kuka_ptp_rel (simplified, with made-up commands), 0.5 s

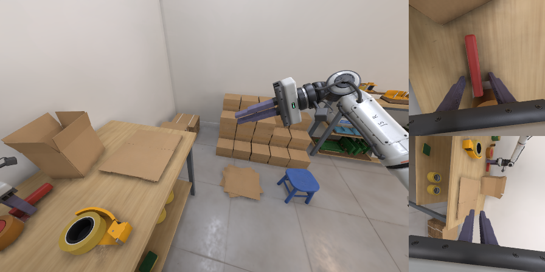R joints 64 38 -39 82 -71 76 -137, 564 -87 343, 14 87 -47, 7 47 88, 14. L joints 62 69 -87 29 107 -70 -53, 354 735 18, 0 0 -100, -16 -99 0, 60. Torso joints 368. Base. Camera 155 6 588, 78 5 -63, 7 -100 0

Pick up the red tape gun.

L: PTP_REL {A1 -0.10, A2 -0.06, A3 0.09, A4 -0.09, A5 0.03, A6 -0.01, A7 -0.06}
L: GRIP(0.3)
